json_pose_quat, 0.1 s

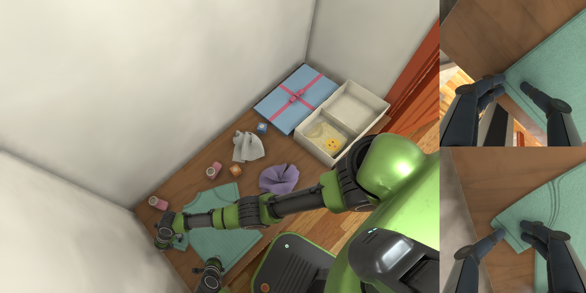R 588 180 22, -1 -5 -100, -26 -97 5, 24, tips 0 -21 146, 12 20 147, -12 20 147. L 354 171 23, -2 4 -100, 50 -86 -4, 24, tips 0 21 145, 12 -20 147, -12 -20 147. Base. Camera 185 80 1257, 35 -29 -89, -83 -54 -15
{"right": {"position": [0.588, 0.180, 0.022], "rotation": [0.023, 0.991, -0.129, -0.004], "gripper": 0.024, "thumb": [0.000, -0.021, 0.146], "index": [0.012, 0.020, 0.147], "middle": [-0.012, 0.020, 0.147]}, "left": {"position": [0.354, 0.171, 0.023], "rotation": [0.020, -0.965, -0.260, 0.005], "gripper": 0.024, "thumb": [0.000, 0.021, 0.145], "index": [0.012, -0.020, 0.147], "middle": [-0.012, -0.020, 0.147]}, "base": [0.000, 0.000, 0.000]}

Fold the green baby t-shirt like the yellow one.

{"right": {"position": [0.588, 0.180, 0.019]}, "left": {"position": [0.355, 0.171, 0.020]}}
